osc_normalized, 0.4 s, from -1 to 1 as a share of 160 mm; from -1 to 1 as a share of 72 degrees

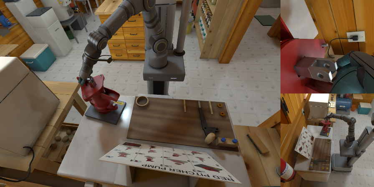R 423 -351 268, -21 -49 -85, 96 -25 -10, 25, tips 13 13 104, 12 65 105, 5 37 66. Base. Camera 853 20 722, -62 -14 -78, -12 99 -9

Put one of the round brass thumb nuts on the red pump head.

[0.011, 0.104, 0.307, 0.006, 0.002, 0.014, 0.37, 0.000, 0.000, 0.000, 0.000, 0.000, 0.000, 0.000, -0.001, -0.017, 0.000, 0.000, 0.000]
